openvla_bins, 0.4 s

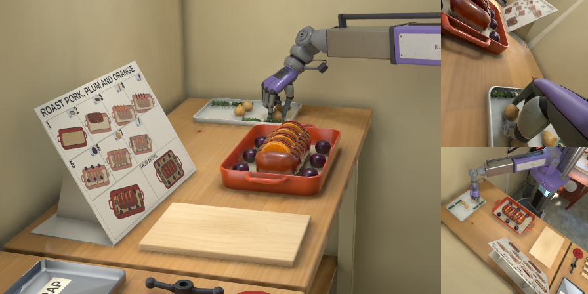R 164 -97 2137, -3 91 42, -85 19 -49, 17, tips 15 23 122, 15 73 123, 6 36 87, -8 31 78, -18 32 71. Base. Camera 648, -2 -94 -33

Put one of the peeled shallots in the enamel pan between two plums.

128 128 128 128 128 128 0 128 131 127 128 122 128 128 128 128 128 128 128 128 128 128 128 128 128
